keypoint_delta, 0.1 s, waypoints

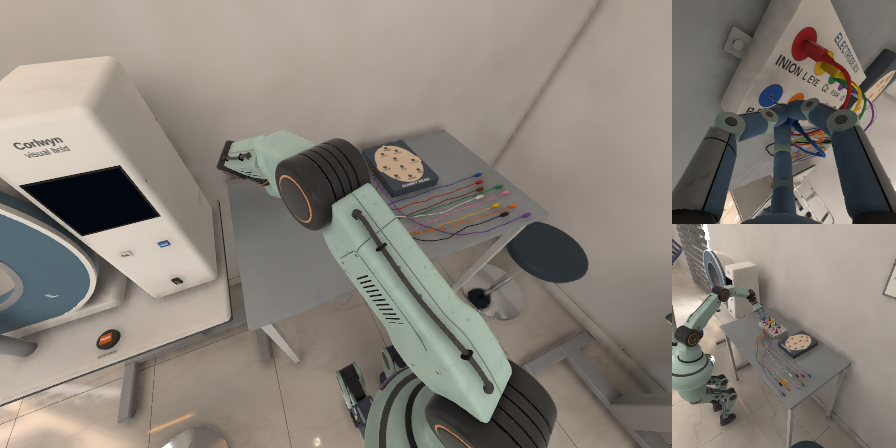R -115 550 559, 51 78 35, 71 -62 35, 3, tips 0 -5 144, 11 5 146, -11 5 146. Base. Head -22 52. Camera 629, 0 79 61, 100 0 0

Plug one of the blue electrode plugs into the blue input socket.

R500508500503497502497503498t500502499i477495487m524495485 B500500500 E502499
